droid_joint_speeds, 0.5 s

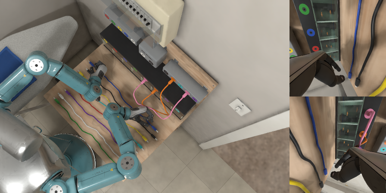R joints 111 32 -112 105 38 -105 59, 588 -283 51, 0 -79 -62, 100 -4 4, 6, tips 15 31 125, 15 62 125, 6 44 74. L joints 121 1 -125 88 61 -97 70, 595 137 51, 3 78 -62, -100 2 -3, 7, tips 15 -31 124, 16 -62 125, 7 -44 74. Torso joints 192. Base. Camera 419 -418 1486, 17 17 -97, 71 -71 0

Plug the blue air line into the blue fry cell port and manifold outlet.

[-0.12, 0.05, -0.10, 0.00, -0.16, 0.13, 0.06, 1.00, 0.000, 0.010, 0.000, 0.003, -0.010, 0.000, 0.000, 0.000, 0.000, -0.21, 0.06, 0.00, -0.04, -0.21, -0.02, 0.03, 0.98, -0.001, -0.010, -0.001, 0.000, 0.009, 0.000, 0.000, 0.000, 0.000, 0.001, 0.000, 0.000, 0.000]
